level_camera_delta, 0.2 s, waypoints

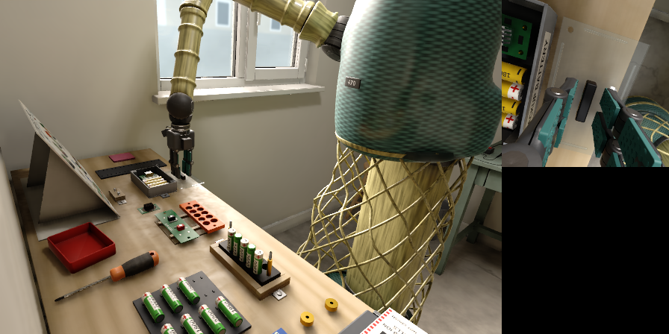R -220 449 1034, -1 100 -1, 77 1 63, 30. Base. Camera 484, 2 38 93, 100 -6 0

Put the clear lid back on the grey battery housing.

R500507500500500500500 B500500500
